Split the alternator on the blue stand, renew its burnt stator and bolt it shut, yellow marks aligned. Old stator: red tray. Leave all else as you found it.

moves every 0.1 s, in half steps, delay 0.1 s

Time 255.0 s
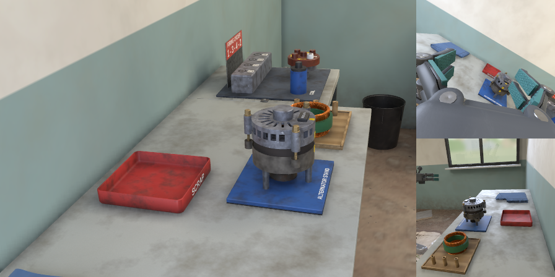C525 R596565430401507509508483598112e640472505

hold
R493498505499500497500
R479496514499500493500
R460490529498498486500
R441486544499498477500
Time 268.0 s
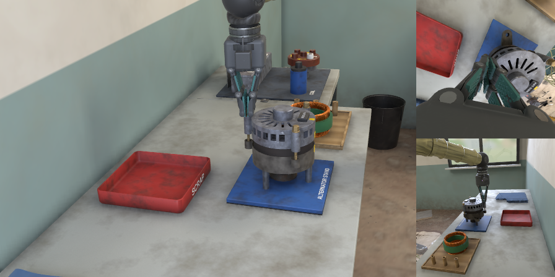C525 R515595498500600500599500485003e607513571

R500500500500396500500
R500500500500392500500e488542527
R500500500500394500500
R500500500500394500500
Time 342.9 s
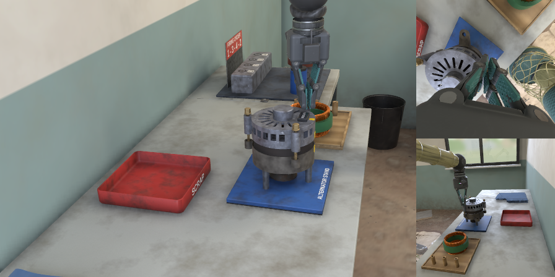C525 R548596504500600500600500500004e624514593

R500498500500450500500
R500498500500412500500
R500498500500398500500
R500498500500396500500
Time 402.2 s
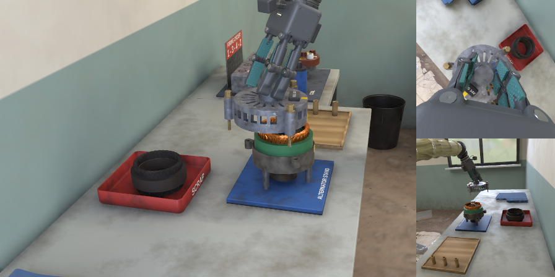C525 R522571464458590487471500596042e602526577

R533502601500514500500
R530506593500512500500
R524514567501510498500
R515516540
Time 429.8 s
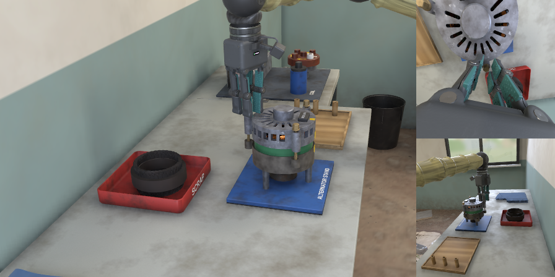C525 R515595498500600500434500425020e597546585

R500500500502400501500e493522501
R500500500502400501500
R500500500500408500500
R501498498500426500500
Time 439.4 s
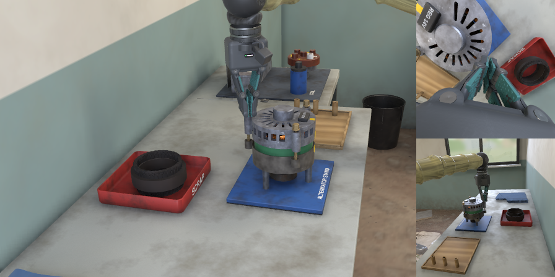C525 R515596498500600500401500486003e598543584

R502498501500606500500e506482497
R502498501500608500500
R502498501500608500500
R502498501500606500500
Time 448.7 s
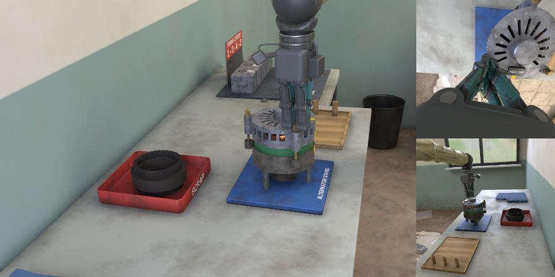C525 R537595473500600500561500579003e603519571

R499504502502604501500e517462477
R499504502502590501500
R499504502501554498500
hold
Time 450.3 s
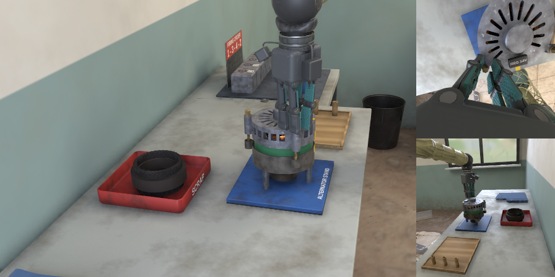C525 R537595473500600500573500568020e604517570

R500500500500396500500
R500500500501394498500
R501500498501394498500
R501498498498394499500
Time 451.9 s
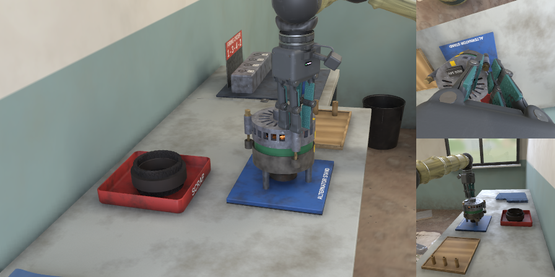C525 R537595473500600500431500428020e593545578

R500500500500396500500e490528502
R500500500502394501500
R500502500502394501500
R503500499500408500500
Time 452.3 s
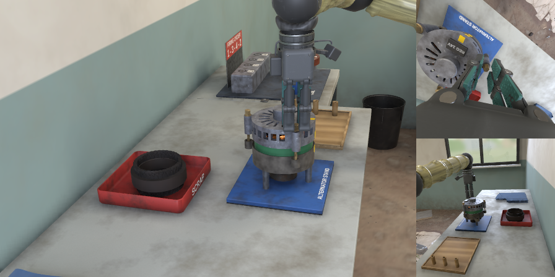C525 R537595473500600500503500400020e591551578

R501500498500428500500
R500498500500456500500
R500498500500482500500
R500500500
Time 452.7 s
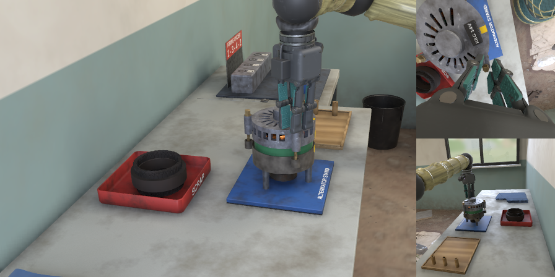C525 R537595473500600500555500416020e591553579

hold
R501500498500500500480
hold
hold
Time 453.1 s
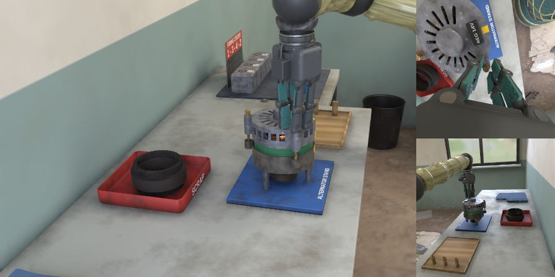C525 R537595473500600500556500417015e591553579

hold
R499498502500510500500
R500498500501548498500e501496498
R500498500501588498500
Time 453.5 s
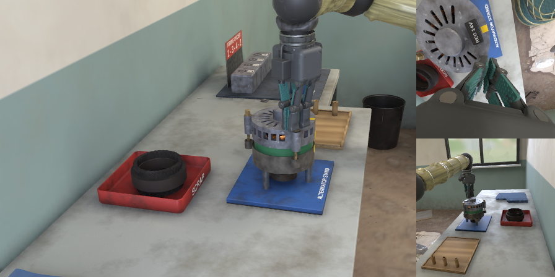C525 R537595473500600500556500417003e591553579

R500498500502604501500
R502498501502606501500e507476499
R501498503500606500500
R499498502500606500500
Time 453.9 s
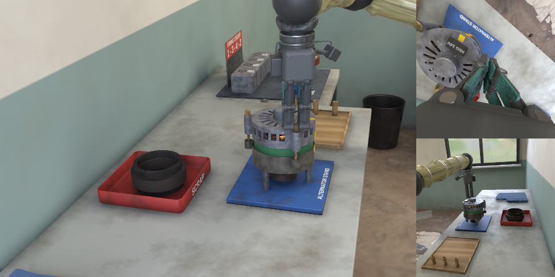C525 R537595473500600500486500401003e592549578

R500498500500606500500e506476497
R500498500502606501500
R500498500500606500500
R499498502500604500500
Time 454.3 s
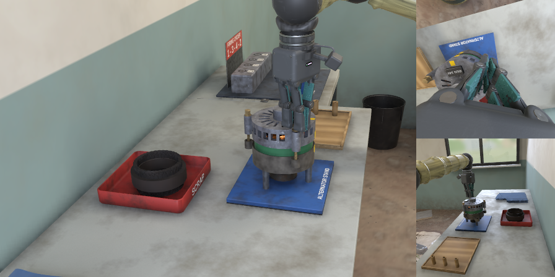C525 R537595473500600500419500441003e593544578

R499498502500604500500e507476495
R499498502500606500500
R499496502500606500500
R500496500500606500500
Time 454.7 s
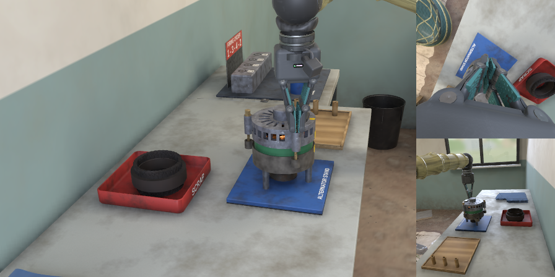C525 R537595473500600500401500516003e595538577

R500496500502606501500e511470492
R500496500502606501500
R499496502500604500500
R499496502500606500500
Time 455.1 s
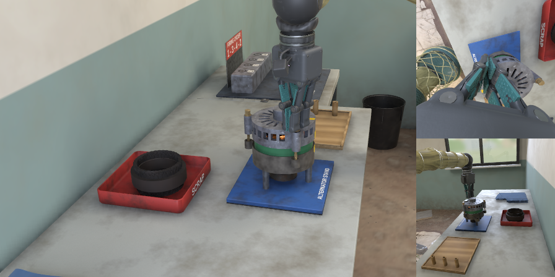C525 R537595473500600500443500582003e598532576

R499496502500606500500
R500496500502606501500
R500496500503606499500e513464484
R500496500501606498500
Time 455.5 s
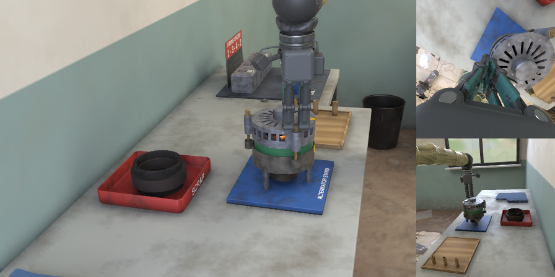C525 R537595473500600500519500598003e601524573

R499496502500604500500
R499496502502608501500
R499496502502606501500
R499496502502588501500e517466480
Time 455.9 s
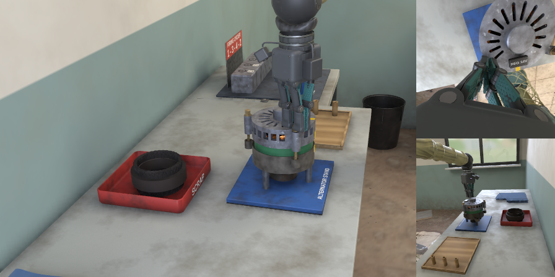C525 R537595472500600499584500555003e604516569

R499496502502564501500
R499496502502536501500
hold
hold
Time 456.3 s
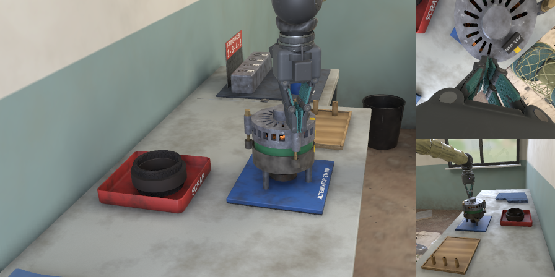C525 R537595472500600500600500508003e607510566

R499496502500498500514
hold
hold
hold
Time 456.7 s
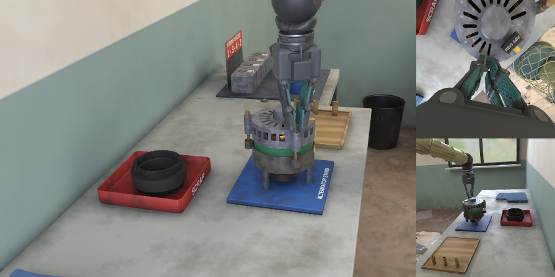C525 R537594473500600499600500507019e607510566

R501500498502492501500
R501500498502454501500
R501500498500412500500
R500500500501396498500
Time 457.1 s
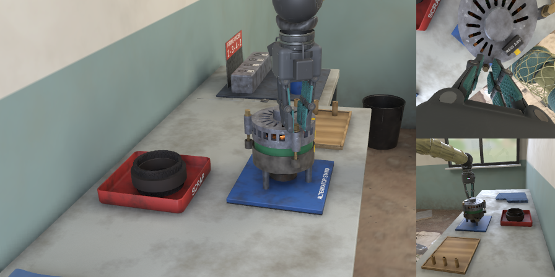C525 R537594473500600500598500522020e607511567

R500500500501394498500
R501500498500394500500e480544521
R501500498498394499500
R500500500498394499500
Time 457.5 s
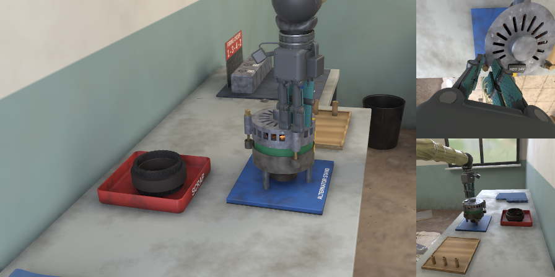C525 R537594473500600501552500585020e602520571

R501500498500394500500
R501500498500396500500
R500502500500394500500
R499502502500394500500e485538510
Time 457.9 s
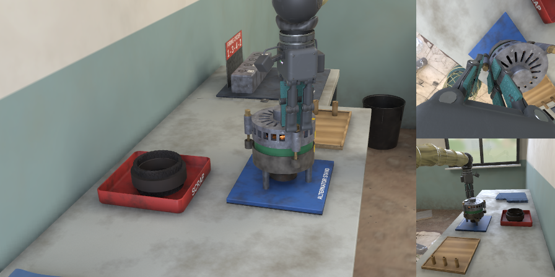C525 R537594472500600500476500597020e599528574

R501500498500396500500
R501500498500396500500
R501500498500394500500
R500500500500394500500
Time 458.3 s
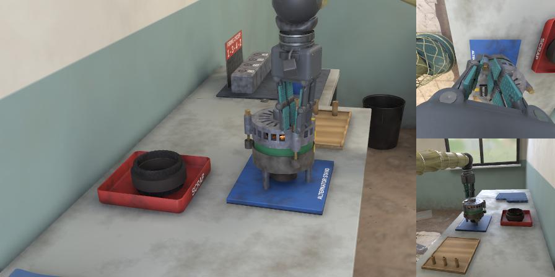C525 R537595473500600500414500550020e596535576

R500500500500394500500e487536507
R500500500500396500500
R500502500501394498500
R501500498501396498500
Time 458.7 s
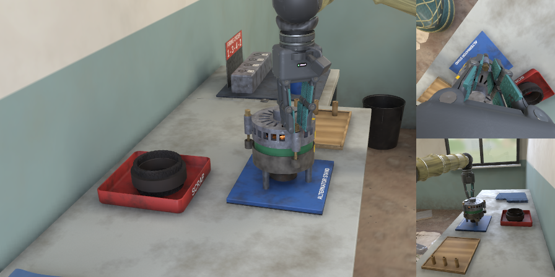C525 R537595473500600500404500473020e594542578

R501500498500394500500
R500500500500394500500
R500500500500396500500e492528503
R501500498500394500500
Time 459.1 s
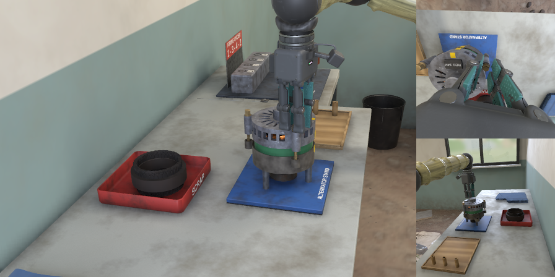C525 R537595473500600500452500413020e592547578

R501502498500394500500
R500500500500396500500
R502500501500414500500
R500500500500434500500e495518502
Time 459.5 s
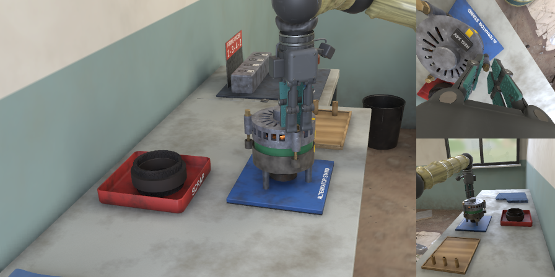C525 R537595473500600500519500402020e591552578

R501498498500462500500
hold
hold
R500500500500500500480
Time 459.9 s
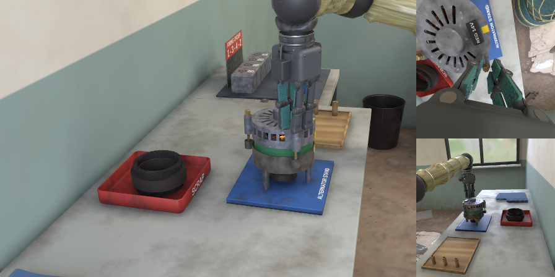C525 R537595473500600500557500418020e590555578

R500500500
hold
hold
R500498500500506500500
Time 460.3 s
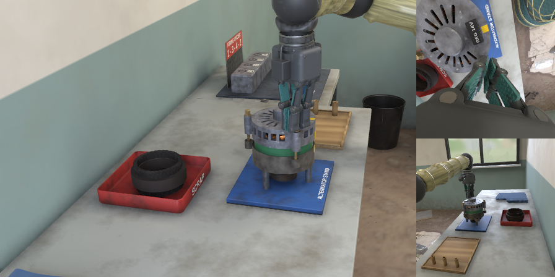C525 R537595473500600500557500418004e590555578

R500498500502540501500
R500498500502582501500
R499498502500602500500
R499500502500606500500e506484501
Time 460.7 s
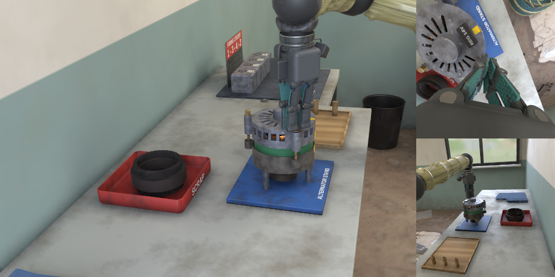C525 R537595473500600500529500404003e591552578

R499500502500606500500
R500500500500606500500
R500500500502606501500
R500500500502606501500
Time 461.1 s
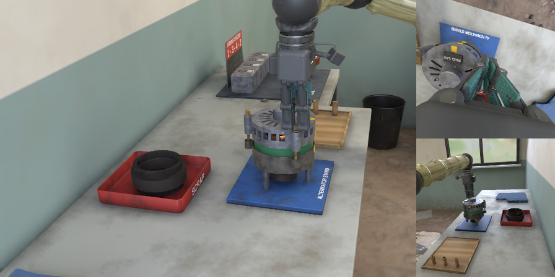C525 R537595473500600500452500412003e592548578

R499500502500606500500e508476497
R499500502500606500500
R499500502500606500500
R500500500500606500500e507476495
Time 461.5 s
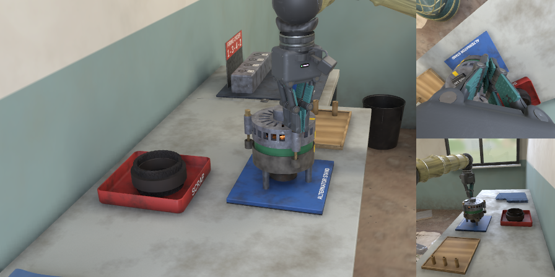C525 R537595473500600500404500473003e594542578

R500500500500606500500
R500500500500606500500
R499500502500606500500
R499500502502606501500
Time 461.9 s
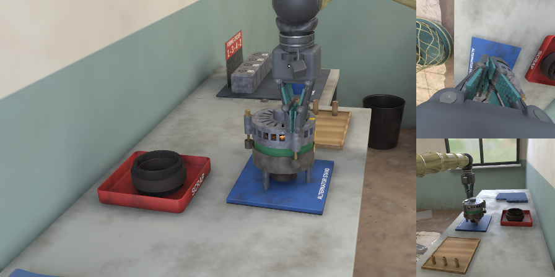C525 R537595473500600500413500550003e596536577

R499500502502604501500e509472491
R500500500500604500500
R500500500500606500500
R500500500503606499500
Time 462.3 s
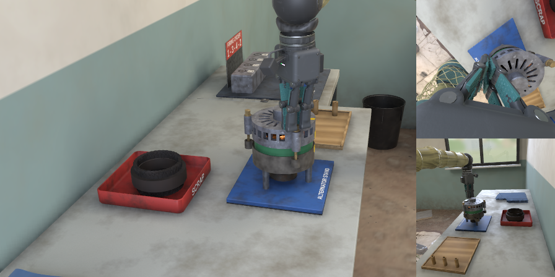C525 R537595473500600500475500597003e599530575

R500500500503606499500
R500500500500606500500
R499500502500606500500e515466485
R499500502502606501500
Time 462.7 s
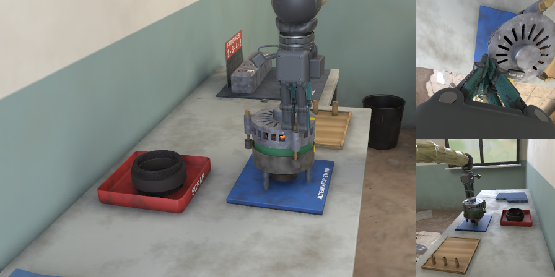C525 R537595473500600500552500585003e602521572

R499500502502608501500
R500500500502594501500
R499500502502568501500e511476483
R499500502502540501500
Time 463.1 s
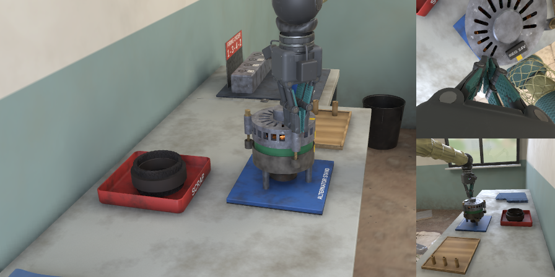C525 R537595472500600500597500525003e606513567

hold
hold
R499500502500500500514
hold
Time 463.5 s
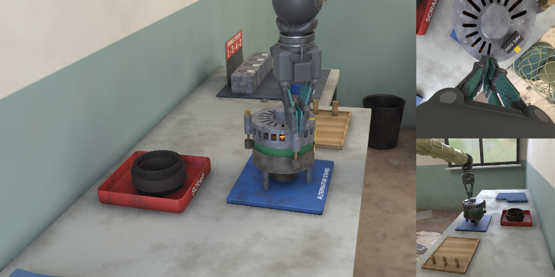C525 R537595472500600500600500507003e607511567

hold
hold
R501498498502496501500
R501500498502460501500
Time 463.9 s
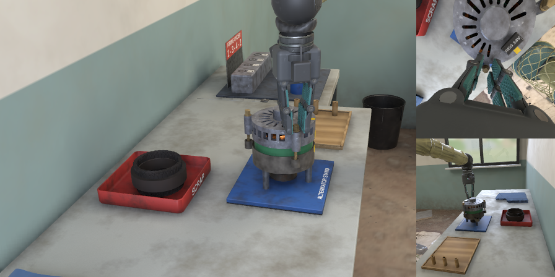C525 R537595473500600500600500507020e607511567

R501500498501418498500
R500500500501396498500
R498500499500394500500
R501500498498394499500
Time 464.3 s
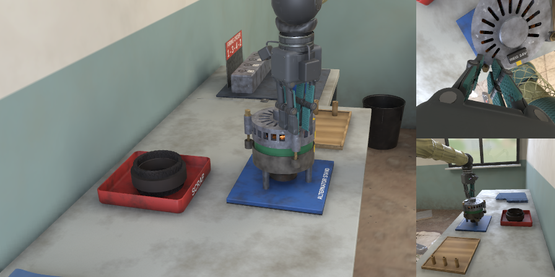C525 R537595473500600501584500555020e604517569

R501500498498396499500e483544520
R500500500500396500500
R500500500500394500500
R501500498500396500500
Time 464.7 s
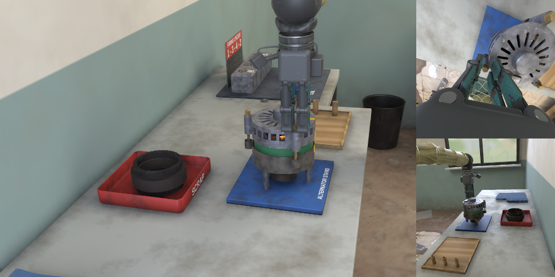C525 R537595473500600500519500598020e600525573

R500500500500396500500
R500500500500394500500e485536510
R503500499500394500500
R501500498500394500500
